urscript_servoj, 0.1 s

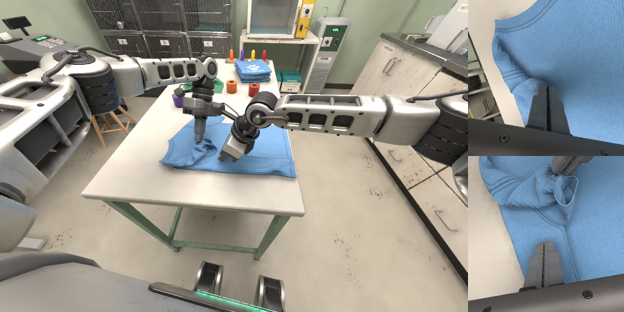R joints 87 11 -99 91 -90 52 -6, 424 114 869, 4 48 -88, 100 -9 0, 0. L joints 90 23 -105 53 113 -108 -82, 477 208 884, -53 4 -85, 78 -36 -51, 2. Torso joints 366. Base. Head 11 49. Camera 117 16 1236, 65 13 -75, 20 -98 0
servoj([1.5137, 0.1989, -1.7201, 1.5844, -1.5774, 0.9135, -0.1041]) # right
rq_move(254) # right
servoj([1.5752, 0.3991, -1.8284, 0.9256, 1.9691, -1.8812, -1.4227]) # left
rq_move(251) # left
set_torso([0.366])
set_base([0.000, 0.000, 0.0000])
set_head([0.1995, 0.8493])

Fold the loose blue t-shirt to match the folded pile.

servoj([1.4954, 0.1994, -1.7317, 1.5795, -1.5957, 0.8965, -0.1052]) # right
rq_move(243) # right
servoj([1.5747, 0.3988, -1.8284, 0.9245, 1.9694, -1.8820, -1.4232]) # left
